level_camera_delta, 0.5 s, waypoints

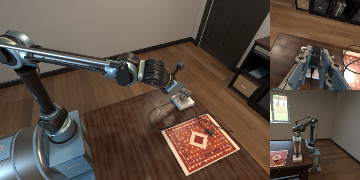R 222 515 474, 65 71 27, 38 1 -93, 22. Camera 599, -2 72 69, 100 3 0

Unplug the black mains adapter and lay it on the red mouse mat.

R500484500500500499478
